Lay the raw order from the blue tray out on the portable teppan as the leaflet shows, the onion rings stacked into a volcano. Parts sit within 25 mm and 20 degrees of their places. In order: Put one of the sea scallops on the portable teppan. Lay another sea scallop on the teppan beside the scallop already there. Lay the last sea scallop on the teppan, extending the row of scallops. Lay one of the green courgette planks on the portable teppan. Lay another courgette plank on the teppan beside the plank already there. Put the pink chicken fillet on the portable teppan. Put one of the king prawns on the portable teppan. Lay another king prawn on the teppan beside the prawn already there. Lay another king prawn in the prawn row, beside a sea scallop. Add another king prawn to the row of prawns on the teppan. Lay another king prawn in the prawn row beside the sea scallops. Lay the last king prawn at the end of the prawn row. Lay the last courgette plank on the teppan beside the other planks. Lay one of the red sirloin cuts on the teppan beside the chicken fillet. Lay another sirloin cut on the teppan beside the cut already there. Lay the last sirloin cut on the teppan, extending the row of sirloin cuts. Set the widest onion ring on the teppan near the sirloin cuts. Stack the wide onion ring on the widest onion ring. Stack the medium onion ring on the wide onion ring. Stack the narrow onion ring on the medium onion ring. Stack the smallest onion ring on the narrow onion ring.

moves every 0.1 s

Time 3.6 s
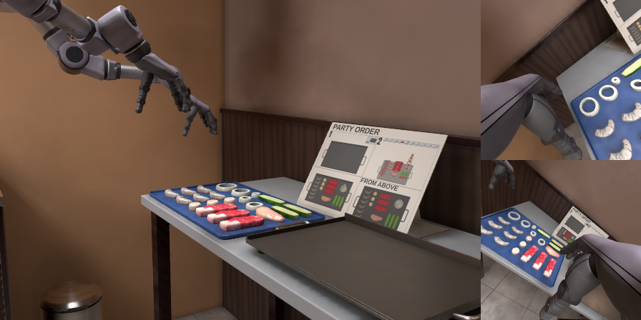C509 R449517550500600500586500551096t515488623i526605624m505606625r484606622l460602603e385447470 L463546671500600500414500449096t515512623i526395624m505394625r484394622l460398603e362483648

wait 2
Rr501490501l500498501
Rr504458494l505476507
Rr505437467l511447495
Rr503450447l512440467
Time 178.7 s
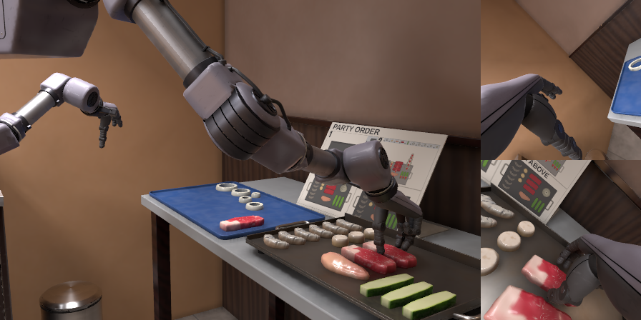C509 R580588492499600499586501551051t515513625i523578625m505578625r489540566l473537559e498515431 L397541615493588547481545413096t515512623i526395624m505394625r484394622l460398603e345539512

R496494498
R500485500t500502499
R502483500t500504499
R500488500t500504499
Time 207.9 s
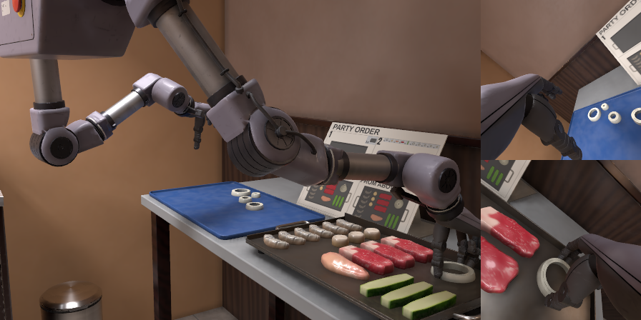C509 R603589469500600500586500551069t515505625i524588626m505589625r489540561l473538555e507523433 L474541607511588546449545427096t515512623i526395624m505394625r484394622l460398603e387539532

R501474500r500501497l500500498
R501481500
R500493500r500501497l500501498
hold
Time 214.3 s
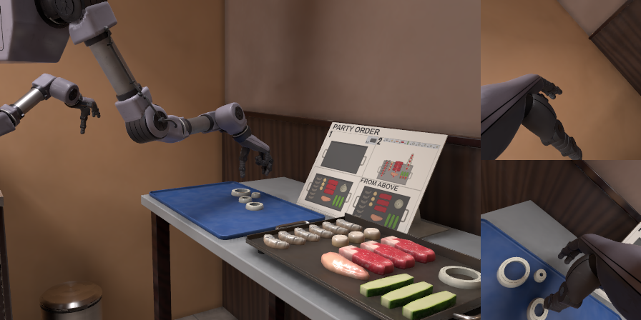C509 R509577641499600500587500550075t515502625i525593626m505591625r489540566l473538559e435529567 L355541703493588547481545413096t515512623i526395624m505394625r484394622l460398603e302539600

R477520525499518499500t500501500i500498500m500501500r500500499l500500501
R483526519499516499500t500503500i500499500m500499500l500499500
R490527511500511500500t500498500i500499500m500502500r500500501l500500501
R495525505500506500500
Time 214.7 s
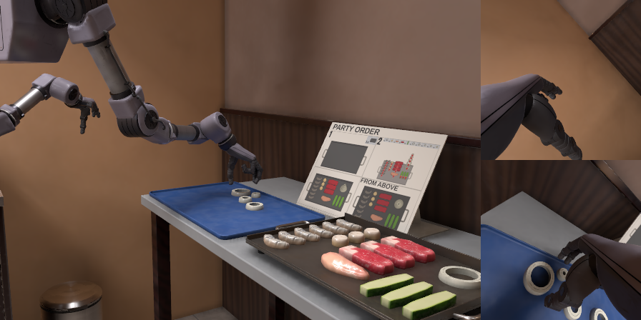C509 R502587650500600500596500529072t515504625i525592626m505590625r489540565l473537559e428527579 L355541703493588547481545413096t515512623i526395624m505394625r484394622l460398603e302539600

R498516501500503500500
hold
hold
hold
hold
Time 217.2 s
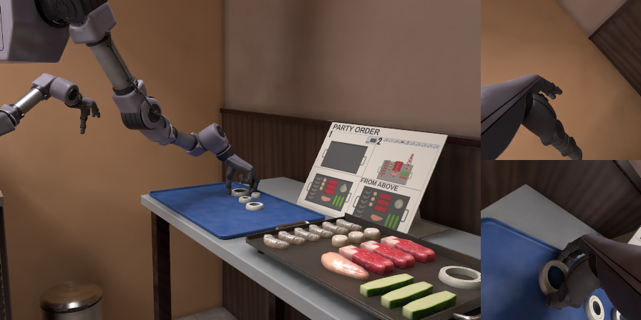C509 R500596654500600500596500527061t515507625i524583626m505582625r489540564l473538558e428523586 L355541703493588547481545413096t515512623i526395624m505394625r484394622l460398603e302539600

R500481500i500496500m500495500r500500497
R500472500r500500497l500500498
R500463500t500507500l500500498
R500462500m500496499r500500497l500500498
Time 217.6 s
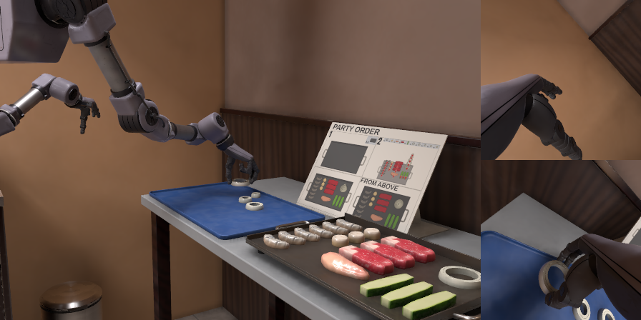C509 R500585654500600500596500527060t515507625i524582626m505581626r489540561l473538556e427526583 L355541703493588547481545413096t515512623i526395624m505394625r484394622l460398603e302538600

R500474500
Rr500501498l500501498
R500499500
hold
Rr500501499l500501499 B500499500
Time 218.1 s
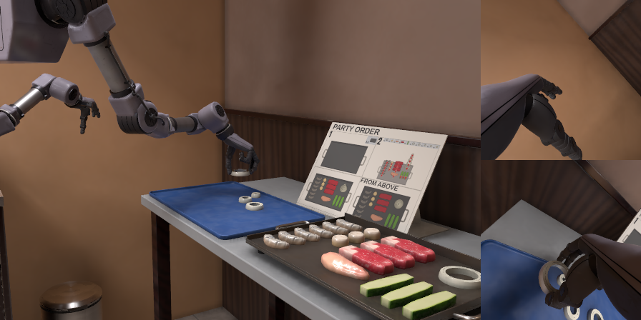C509 R500578654500600500596500527059t515507625i524581626m505581625r488541558l473539553e427526583 L355541703493588547481545413096t515512623i526395624m505394625r484394622l460398603e302538600

B500495496
B499486490
B497476482
B496466475
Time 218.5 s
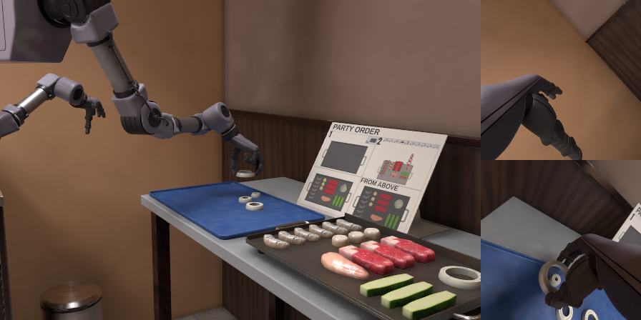C509 R507578648500600500597500524059t515507625i524581626m505581625r488542557l472539552e432526578 L363541700494588548478545414096t515512623i526395624m505394625r484394622l460398603e308538599

B496457468
B495450463
B493444458
B492438454
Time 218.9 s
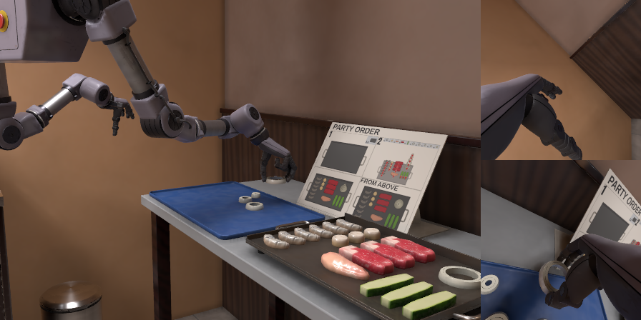C509 R532578618500600500599500513059t515507625i524581626m505581625r488542557l472539552e450526557 L395541686499588548469545416096t515512623i526395624m505394625r484394622l460398603e329538591

B492434451
B492432449
B491430448
B491430448
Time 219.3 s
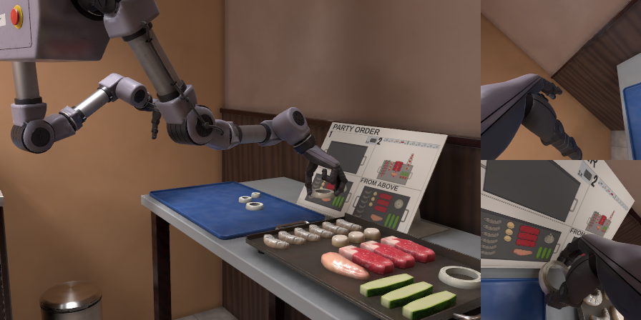C509 R563578572500600500600500498059t515507625i524581626m505581625r488542557l472539552e472526524 L437541660507588547457545422096t515512623i526395624m505394625r484394622l460398603e358538576

B492434451
B492437452
B493443457
B494448461
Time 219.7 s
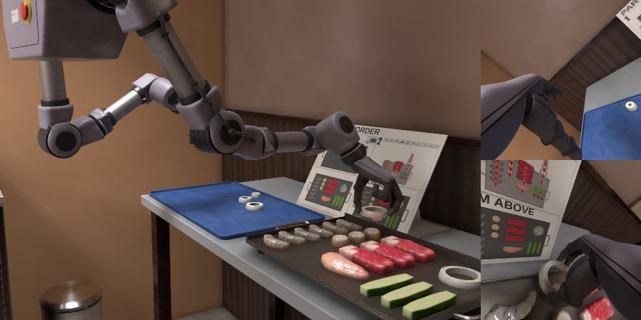C509 R584578526500600500599500484059t515507625i524581626m505581625r488542557l472539552e488526491 L472541630513588546446545429096t515512623i526395624m505394625r484394622l460398603e382538558

B495455467
B496464473
B498474480
B499484488
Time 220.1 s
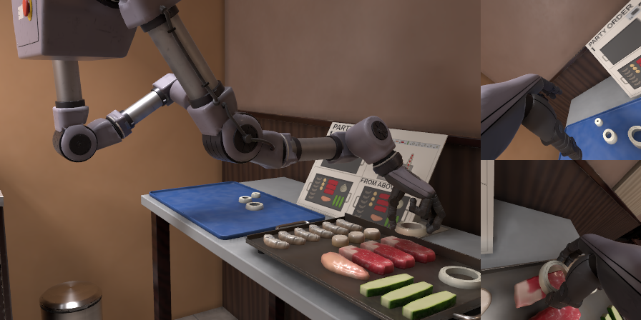C509 R594578497500600500597500476059t515507625i524581626m505581625r488542557l472539552e495526471 L491541610517588545441545434096t515512623i526395624m505394625r484394622l460398603e395539547

B499493495
hold
hold
hold
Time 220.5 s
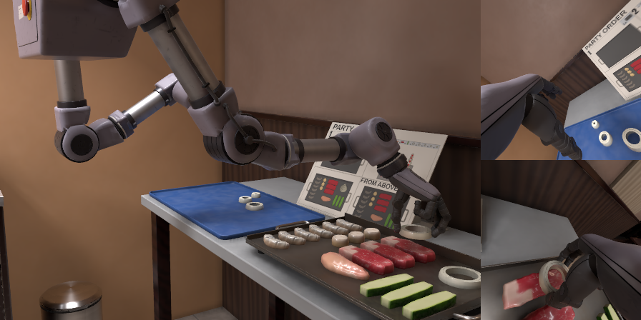C509 R594578494500600500597500475059t515507625i524581626m505581625r488542557l472539552e495526468 L492541609517588545440545434096t515512623i526395624m505394625r484394622l460398603e396539545

hold
hold
hold
R503494493500496500500
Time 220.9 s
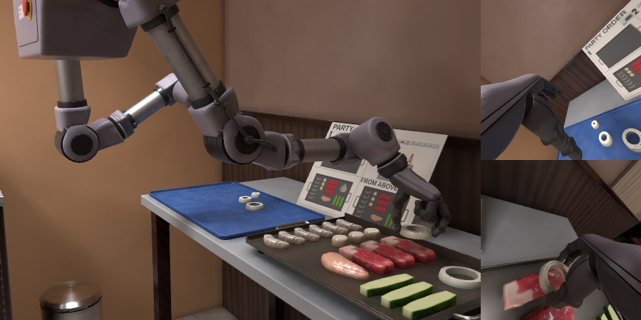C509 R594578494499600500597500476059t515507625i524581626m505581625r488542557l472539552e495526469 L492541608518588545440545434096t515512623i526395624m505394625r484394622l460398603e396538545

R506489485500491500500
R510490474500487500500
R512495465500484500500
R515498459500482500500
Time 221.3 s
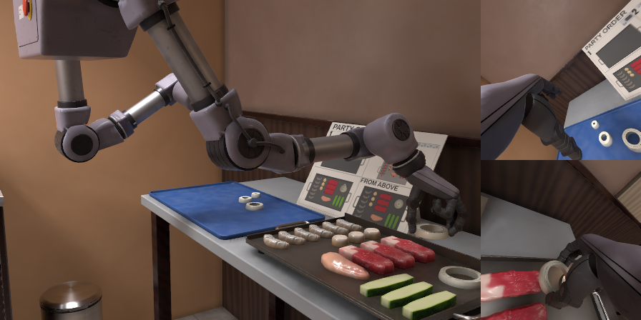C509 R599574482500600500600500496059t515507625i524581626m505581625r488542557l472539552e497527458 L492541608518588544440545434096t515512623i526395624m505394625r484394622l460398603e396538545

R516501458500481500500
R515505462500482500500
R512510467500484500500
R507516478501488500500
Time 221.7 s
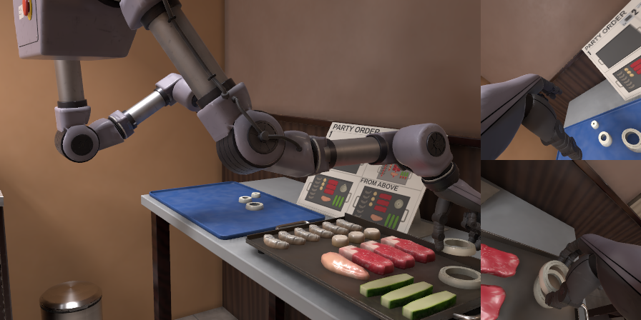C509 R604577466500600499598500521059t515507625i524581626m505581625r488542557l472539552e502525442 L492541608518588544440545434096t515512623i526395624m505394625r484394622l460398603e396538545

R505520486501492500500
R502520494500496500500
R501517498
R500513501
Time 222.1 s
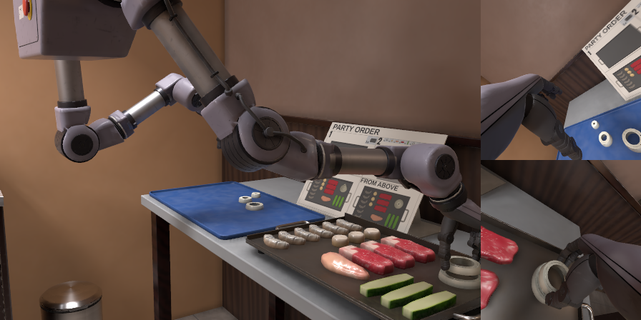C509 R605585464500600500596501527059t515507625i524581626m505581625r488542557l472539552e504523441 L492541608518588545440545434096t515512623i526395624m505394625r484394622l460398603e396538545

R500509501t500505500i500498500
R500504501t500502500i500499500m500499500
R500502500t500499500i500501500m500501500
hold
